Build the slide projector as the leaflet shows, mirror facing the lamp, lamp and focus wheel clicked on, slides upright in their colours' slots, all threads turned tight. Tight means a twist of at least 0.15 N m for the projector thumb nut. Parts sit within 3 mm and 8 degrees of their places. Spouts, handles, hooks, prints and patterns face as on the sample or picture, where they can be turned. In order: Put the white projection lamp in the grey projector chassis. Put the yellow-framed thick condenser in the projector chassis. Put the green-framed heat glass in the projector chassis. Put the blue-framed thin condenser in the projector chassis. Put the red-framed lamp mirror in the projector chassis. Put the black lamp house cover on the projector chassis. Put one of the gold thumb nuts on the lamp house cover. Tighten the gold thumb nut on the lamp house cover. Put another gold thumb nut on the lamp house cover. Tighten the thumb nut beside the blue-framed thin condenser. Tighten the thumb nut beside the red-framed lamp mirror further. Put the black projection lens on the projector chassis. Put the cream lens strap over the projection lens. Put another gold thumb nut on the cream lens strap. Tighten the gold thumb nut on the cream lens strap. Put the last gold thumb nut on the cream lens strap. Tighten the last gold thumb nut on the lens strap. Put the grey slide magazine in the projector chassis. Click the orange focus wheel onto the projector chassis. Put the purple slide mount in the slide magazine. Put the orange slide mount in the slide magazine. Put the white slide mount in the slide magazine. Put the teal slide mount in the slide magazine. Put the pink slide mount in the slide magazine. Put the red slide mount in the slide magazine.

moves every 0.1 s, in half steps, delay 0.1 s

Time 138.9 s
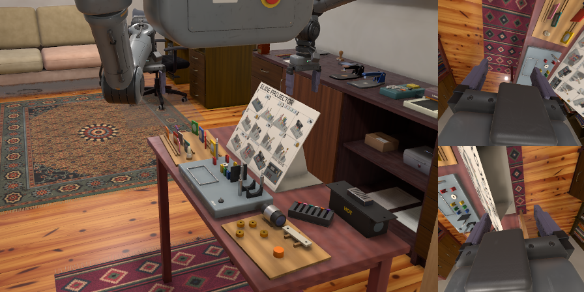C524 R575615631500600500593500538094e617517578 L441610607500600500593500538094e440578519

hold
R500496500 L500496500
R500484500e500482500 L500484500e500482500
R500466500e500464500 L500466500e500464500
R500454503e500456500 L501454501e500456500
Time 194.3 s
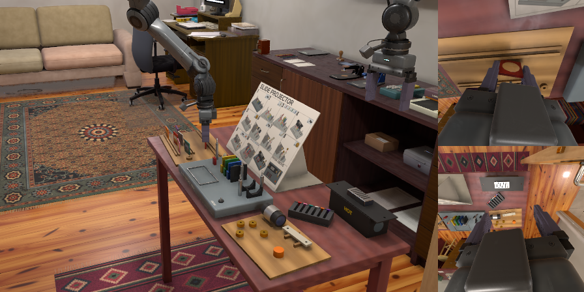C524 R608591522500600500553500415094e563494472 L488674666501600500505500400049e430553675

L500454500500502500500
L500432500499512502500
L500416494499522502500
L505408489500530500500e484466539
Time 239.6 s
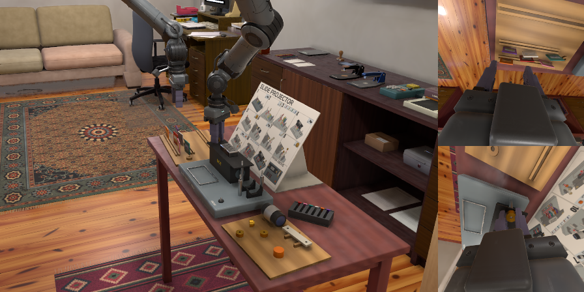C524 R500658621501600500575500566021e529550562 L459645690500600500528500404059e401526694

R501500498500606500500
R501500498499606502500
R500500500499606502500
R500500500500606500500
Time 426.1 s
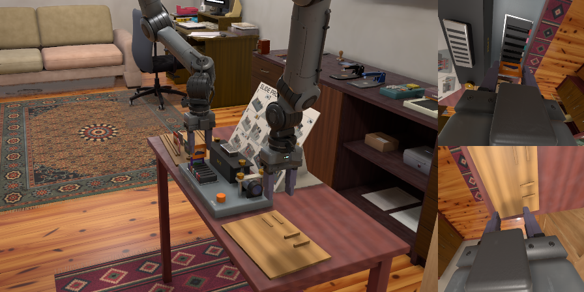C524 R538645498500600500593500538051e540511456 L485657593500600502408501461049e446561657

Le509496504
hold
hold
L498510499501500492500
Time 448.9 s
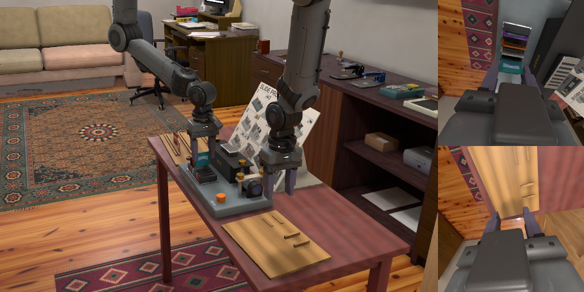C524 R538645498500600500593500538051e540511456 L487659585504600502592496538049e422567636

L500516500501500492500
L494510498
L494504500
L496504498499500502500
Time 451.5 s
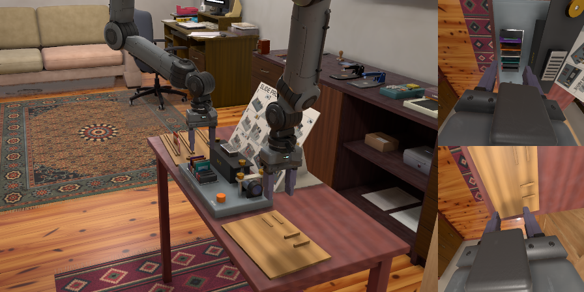C524 R538645498500600500593500538051e540511456 L485649590500600500599500516056e415565641

L481480555500536500500
L479490556500538500500
L478496558500538500500
L478502558500536500500
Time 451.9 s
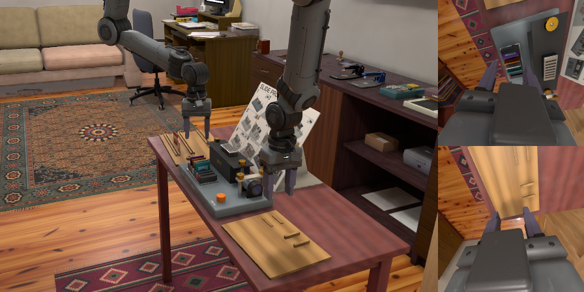C524 R538645498500600500593500538051e540511456 L482646601501600500600499491056e410563646

L479508556500536500500
L481512557500538500500e489484537
L479514556500538500500
L481514557502536501500
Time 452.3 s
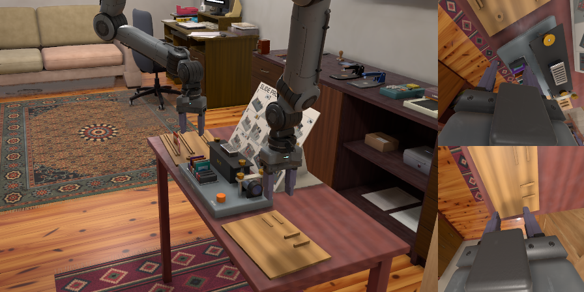C524 R538645498500600500593500538051e540511456 L476648616501600500592499460056e404558655

L479516556502536501500
L479520556500536500500
L479520556500536500500
L480520554500536500500
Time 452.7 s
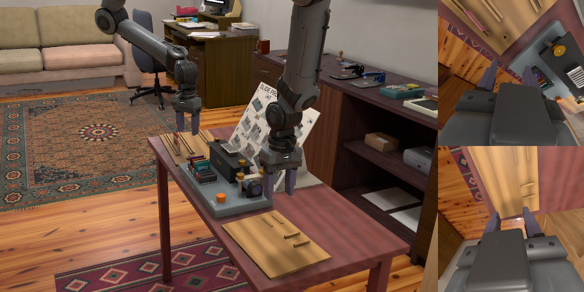C524 R538645498500600500593500538051e540511456 L472651627501600500579499439056e404555662

L480522552500538500500
L480522554500538500500
L480522552500536500500e511478541
L480524552500536500500
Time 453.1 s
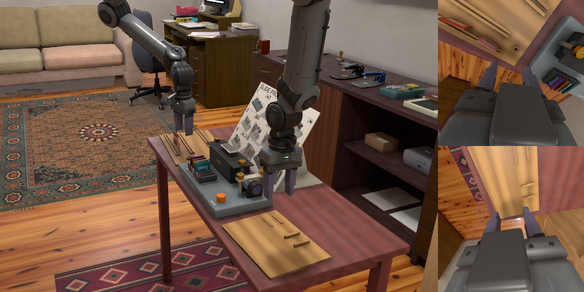C524 R538645498500600500593500538051e540511456 L467657640501600500556499417056e405549674

L482524553500536500500
L479526550500536500500
L483528545500534500500
L489526532500526500500
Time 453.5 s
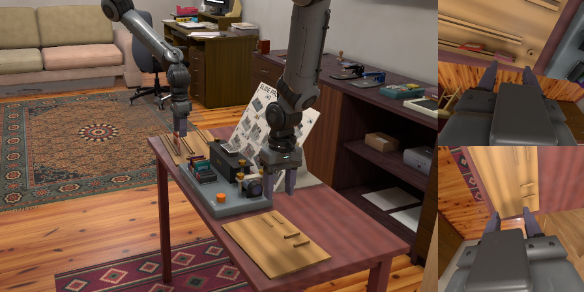C524 R538645498500600500593500538051e540511456 L463663651501600500531500405056e407545680

L494522515500518500500
L498512504
hold
L500500500500500500500
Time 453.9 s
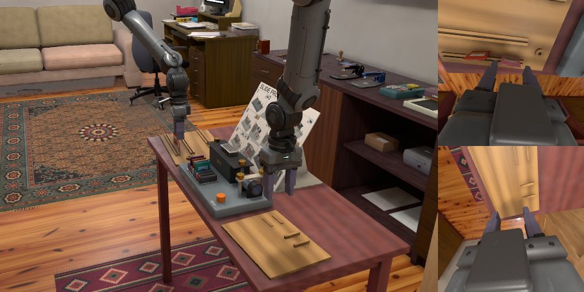C524 R538645498500600500593500538051e540511456 L463666653501600500523499403056e408545680

L500500500
L500504500
L500520500502502501500
L501536498501502503500
L501542498
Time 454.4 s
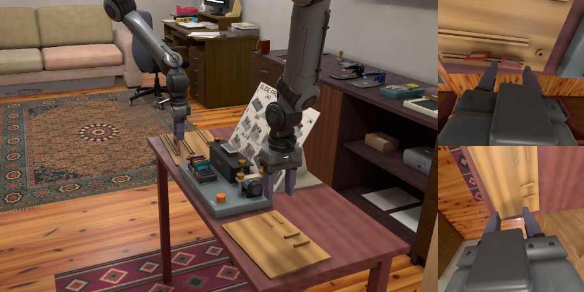C524 R538645498500600500593500538051e540511456 L462667653501600500522500403056e409546679

L500536500
L498522499
hold
hold
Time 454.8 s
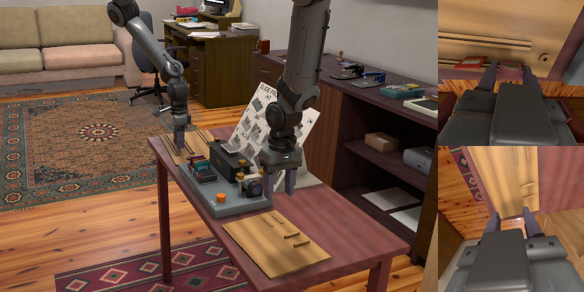C524 R538645498500600500593500538051e540511456 L462675653500600500522500403056e412550676

L500498500500500500497
hold
L500500500
hold
hold
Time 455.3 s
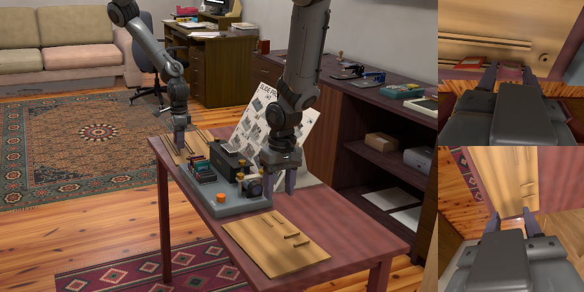C524 R538645498500600500593500538051e540511456 L463675653500600500522500403053e412550676

L500500500500500500497
hold
L500500500500500500497
hold
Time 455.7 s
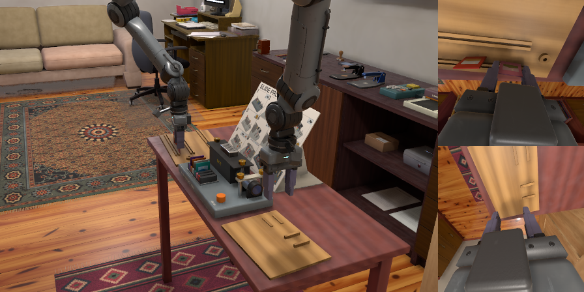C524 R538645498500600500593500538051e540511456 L463675653500600500522500403049e412550676

L500500500500500500497
hold
L500500500500500500497
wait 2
L500480500
L501456498500504500500
L505438489500514500500
L509428473500524500500e493474527
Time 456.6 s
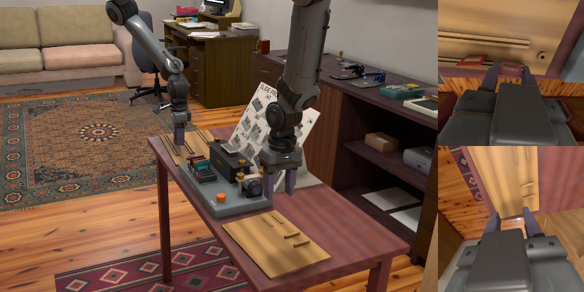C524 R538645498500600500593500538051e540511456 L463670652500600500521500402049e410548678

L518434458500532500500e505484519
L520446446500536500500e515498506
L525458435500536500500
L526468431500536500500
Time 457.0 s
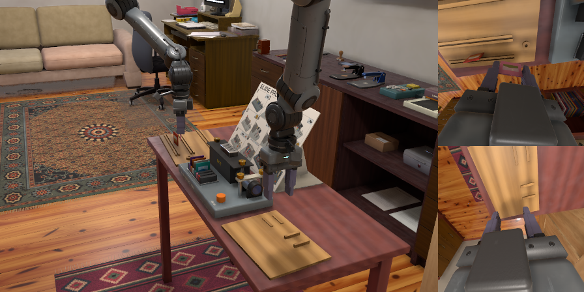C524 R538645498500600500593500538051e540511456 L466656644500600500499500400049e410545682

L526474431500536500500
L525478428499538502500
L528482427501538503500
L528486427502536501500
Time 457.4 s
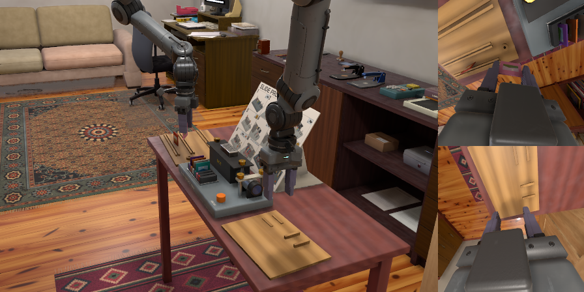C524 R538645498500600500593500538051e540511456 L471650629500600500471500404049e417549678

L526490426500536500500e549528466
L526490426500536500500e552528463
L529490425500536500500e553528457
L527494425499536502500
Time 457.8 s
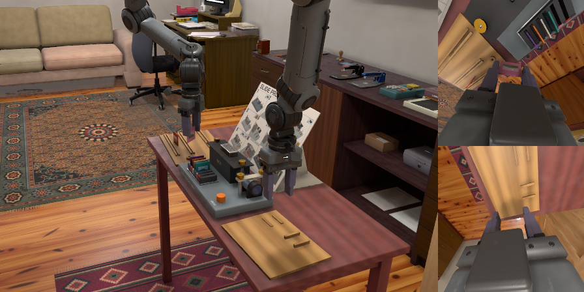C524 R538645498500600500593500538051e540511456 L478647610500600501443501418049e430557668

L529498425499536502500
L527500425500536500500
L526506426500536500500
L527514429500536500500
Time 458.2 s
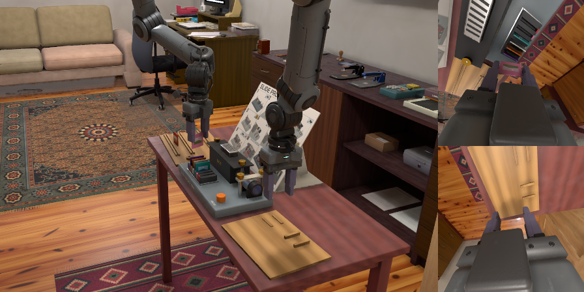C524 R538645498500600500593500538051e540511456 L484647594500600501422500437049e442562656

L523530438500536500500
L518542451500534500500
L511544474500522500500
L503536493500510500500
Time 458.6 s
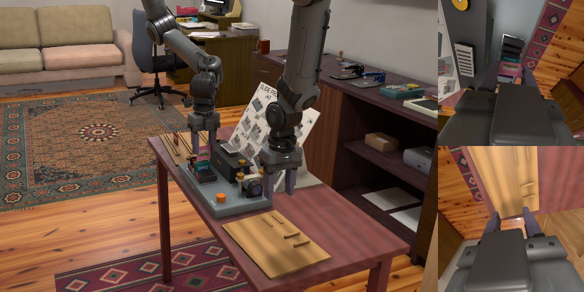C524 R538645498500600500593500538051e540511456 L489653582500600501409500458049e452562649

L500522500500504500500
hold
hold
hold
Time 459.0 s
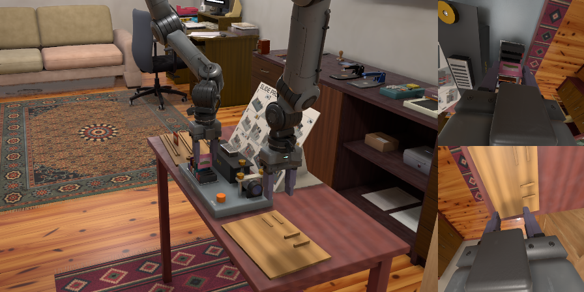C524 R538645498500600500593500538051e540511456 L489658581500600502407500462049e455562647

L497510501500500494500
L497518501503500488500
L497520501505500489500
L500516500503500493500
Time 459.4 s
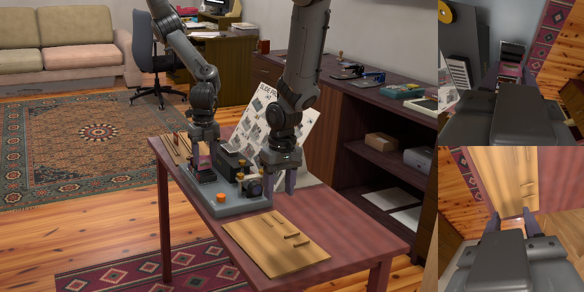C524 R538645498500600500593500538051e540511456 L489660581505600503408506462049e456561648

L498510499
L494504498
L496504498499500502500
L499508497498500504500
